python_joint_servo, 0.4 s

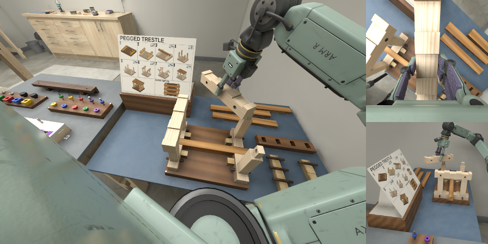R joints 52 111 -61 108 -62 92 7, 650 116 303, 15 24 -96, 86 -51 0, 44. Torso joints 607. Base. Head 31 49. Camera 223 41 574, 56 34 -75, 52 -85 0
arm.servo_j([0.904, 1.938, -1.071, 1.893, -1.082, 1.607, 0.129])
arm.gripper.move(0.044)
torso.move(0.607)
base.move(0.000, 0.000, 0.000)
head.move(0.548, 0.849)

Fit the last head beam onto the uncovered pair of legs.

arm.servo_j([1.025, 1.933, -0.986, 2.077, -1.139, 1.635, 0.706])
arm.gripper.move(0.032)
